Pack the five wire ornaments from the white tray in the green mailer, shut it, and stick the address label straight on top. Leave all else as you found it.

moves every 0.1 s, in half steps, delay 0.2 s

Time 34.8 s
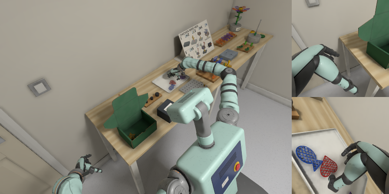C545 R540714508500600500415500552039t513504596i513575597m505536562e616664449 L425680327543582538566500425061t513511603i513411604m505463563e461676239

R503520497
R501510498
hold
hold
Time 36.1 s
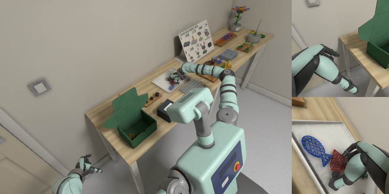C545 R540723508500600500414500551029t513511591i513569592m505536562e616667450 L425680327543582538566500425061t513511603i513411604m505463563e461676239

R503500500t500505499i501494499
Rm500500497
hold
hold
Rm500500497
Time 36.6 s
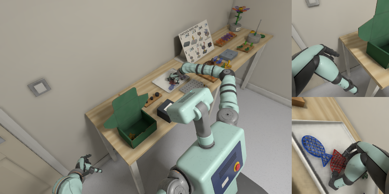C545 R540723508500600500414500551028t513511591i513568591m505537559e616666450 L425680327543582538566500425061t513511603i513411604m505463563e461677239

hold
hold
R501480498
R501458498m500501499
R501430498
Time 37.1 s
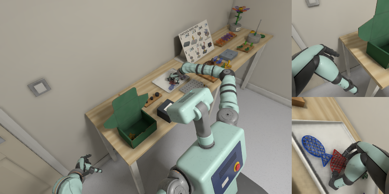C545 R540723508500600500414500551028t513512591i513568591m505537555e616666450 L425680327543582538566500425061t513511603i513411604m505463563e461677239

R501408496
R499400483
R493402468498500499500
R485422440498500496500
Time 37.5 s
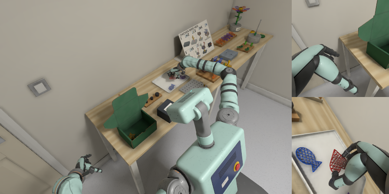C545 R540707508500600500414500551028t513512591i513568592m505538555e616663449 L425680327543582538566500425061t513511603i513411604m505463563e461677239

R479448414498502496500e512470486
R475470400
R473482393497500497500
R473490393495500496500
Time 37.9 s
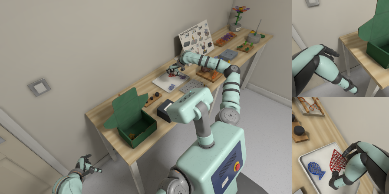C545 R536692493502600500415502552028t513512591i513568592m505538555e619656446 L425680327543582538566500425061t513511603i513411604m505463563e461676239

R472492394495502496500
R472492392495502496500
R472490392495500496500
R470490393e469476500
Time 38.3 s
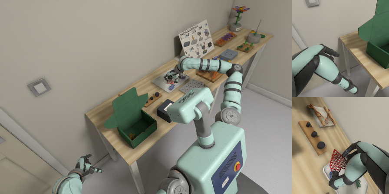C545 R530690470504600498415505553028t513512591i513568592m505538555e621653444 L425680327543582538566500425061t513511603i513411604m505463563e461676239

R464494395495500496500e456468499
R457494400
R449492403495500496500
R441494410495500496500
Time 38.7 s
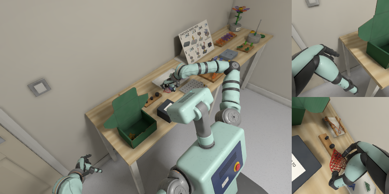C545 R522689447507600496416508553028t513512591i513568592m505538555e615648444 L425680327543582538566500425061t513511603i513411604m505463563e461677239

R434496414497502497500
R429496420497502497500
R423496424497500497500
R422498425497500497500
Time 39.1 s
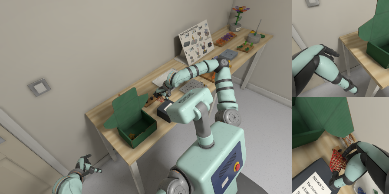C545 R508688427510599494417512554028t513512591i513568592m505538555e597640443 L425680327543582538566500425061t513511603i513411604m505463563e461677239

R422498425e399480458
R423498426497500500500e404484452
R426504429496502499500
R440534441
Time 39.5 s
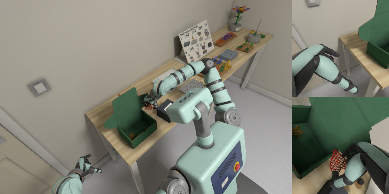C545 R490688411513599492417515554028t513512591i513568592m505538555e574634435 L425680327543582538566500425061t513511603i513411604m505463563e461676239

R457566458498500499500
R479590482
R495600496
R504592501
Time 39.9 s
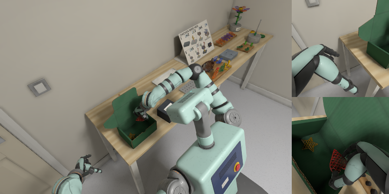C545 R477699399516598491418518555028t513512591i513568592m505538555e556635427 L425680327543582538566500425061t513511603i513411604m505463563e461676239

R504576501
R503554500
R503536500
R503518500
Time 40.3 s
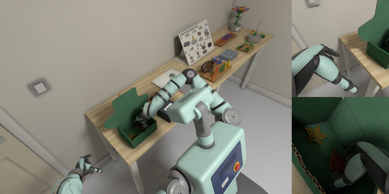C545 R477718399515598490418518555028t513512591i513568592m505538555e550644429 L425680327543582538566500425061t513511603i513411604m505463563e461676239

hold
hold
hold
hold
R503496503
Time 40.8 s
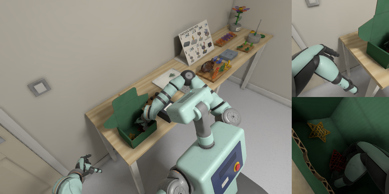C545 R477722399515598491418518554028t513512591i513568591m505538555e549647429 L425680327543582538566500425061t513511603i513411604m505463563e461676239

hold
hold
hold
Rt500502500i500497500
Rt500499500i500499500
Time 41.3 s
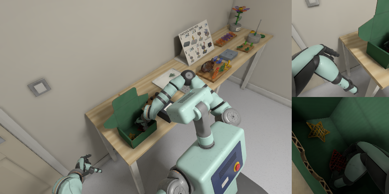C545 R477722399515598491418518554028t513512591i513568591m505538555e549647430 L425680327543582538566500425061t513511603i513411604m505463563e461676239

Rt499499500i500501500
Rt499498500i500502500
Rt500498500i500503501
Rt500497502i500503503
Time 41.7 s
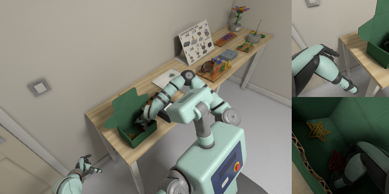C545 R477722399515598491418518555030t513511591i513569592m505538555e549647430 L425680327543582538566500425061t513511603i513411604m505463563e461676239

Rt500495504i500505505m500499503
Rt500496504i500504505m500500505
Rt500497503i500505504m500500505
Ri500506503m500500505
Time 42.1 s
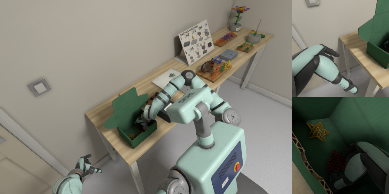C545 R477721399515598491418517555035t512506594i513571595m505537556e549647430 L425680327543582538566500425061t513511603i513411604m505463563e461676239

R502488501t500499501
R502460501i499507502
R503426500i499503500
R504400498i500499499
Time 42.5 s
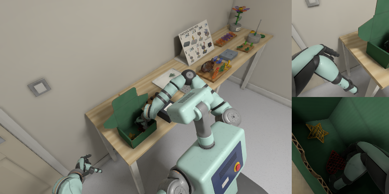C545 R477719400515598491418517555039t512504596i513576598m505537562e549647430 L425681327543582538566500425061t513511603i513411604m505463563e461676239

R510392503i500497499
R516394511500504500500
R535420530502508501500
R561458555503514503500
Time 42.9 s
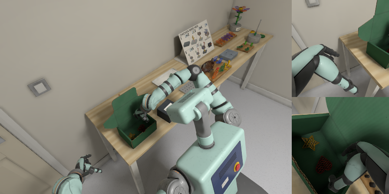C545 R478698400515598491418517555039t512504596i512575598m505537562e555638428 L425680327543582538566500425061t513511603i513411604m505463563e461676239

R579484570502520501500
R584494574503520500500
R582498573504520501500
R582498573504520501500
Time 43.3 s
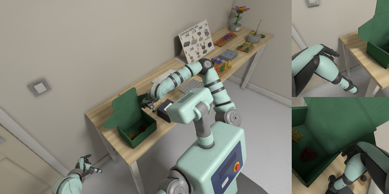C545 R491690412512599490425515564039t512504596i512575597m505537562e570632432 L425680327543582538566500425061t513511603i513411604m505463563e461676239

R582498576503522500500
R580500579503522500500
R573502584506520500500
R566504589506522500500
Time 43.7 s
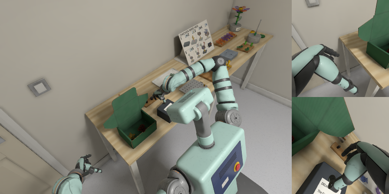C545 R509690429509599491436513575039t512504596i512575597m505537562e589633438 L425680327543582538566500425061t513511603i513411604m505463563e461676239

R557506593504522501500
R547508598504522501500e543524508
R539510602504522501500
R531510605504520501500
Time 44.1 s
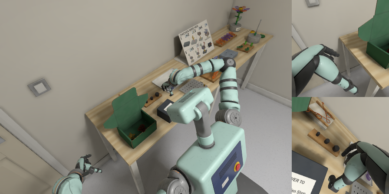C545 R522691449506600492448510585039t512504596i512575597m505537562e605639442 L425680327543582538566500425061t513511603i513411604m505463563e461676239

R527512607504520501500
R525512606504520501500
R525512606506520502500
R525512606507520501500
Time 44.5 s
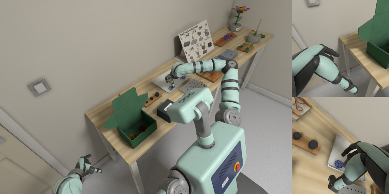C545 R529694472504600493462508592039t512504596i512575597m505537562e611644444 L425680327543582538566500425061t513511603i513411604m505463563e461676239

R524512605506520502500
R524512605506522502500e472512511
R525512606506522502500e463512513
R524512605506520502500
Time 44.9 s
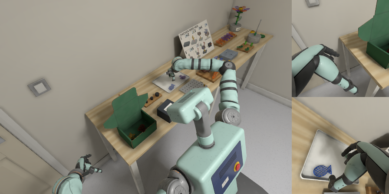C545 R534697495502600495477505597039t512504596i512575597m505537562e609649446 L425680327543582538566500425061t513511603i513411604m505463563e461676239

R524512605506520502500
R524512605507520501500
R520510593507518501500
R517508575504514501500
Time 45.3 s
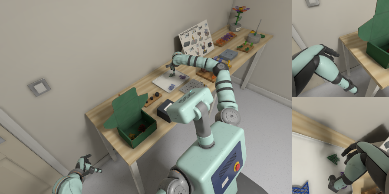C545 R539700518500600497492503600039t512504596i512575597m505537562e602652449 L425680327543582538566500425061t513511603i513411604m505463563e461676239

R511506549504510501500
R504502520
hold
hold
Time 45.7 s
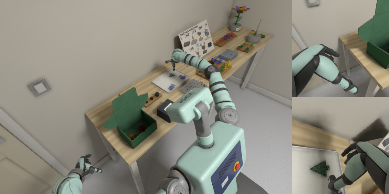C545 R542702533500600499502501600039t512504596i512575597m505537562e591658451 L425680328543582538566500425061t513511603i513411604m505463563e461677239

hold
hold
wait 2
R503498497
hold
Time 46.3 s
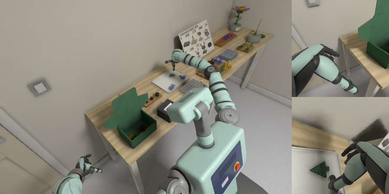C545 R542702533500600500502500600039t512504596i512575597m505537562e590658451 L425680327543582538566500425061t513511603i513411604m505463563e461677239

hold
R503518500t500503497i500497497
R503542500t500505494i500495494
R504562501t500505495
R504572501t500502499i500499499e493526505
R504560498t500503500i500496499m500500499
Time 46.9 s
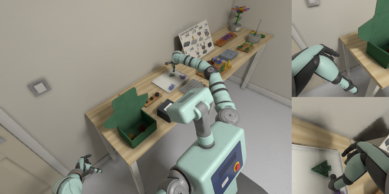C545 R542707533500600500502500600035t513507594i512571595m505537562e591660452 L425680327543582538566500425061t513511603i513411604m505463563e461677239

R503542497t500501500i500499500m500499500
R503528497t501504499i501497499m500500499
R503520497t500500499i500501499m500500501
hold
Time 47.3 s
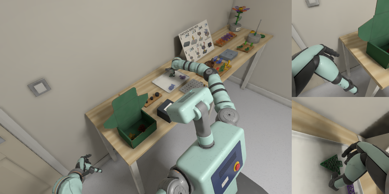C545 R543721533500600500502500600029t512510592i513568592m505537562e591665453 L425680327543582538566500425061t513511603i513411604m505463563e461676239

R503500500
R503500500t500498500
hold
Rt500502500i500497500
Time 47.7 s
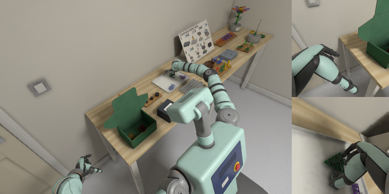C545 R543723533500600500502500600029t513511591i513568591m505537562e591666453 L425680327543582538566500425061t513511603i513411604m505463563e461676239

Rt501505500i501495500
hold
Rt501505500i501495500
Ri500495500
hold
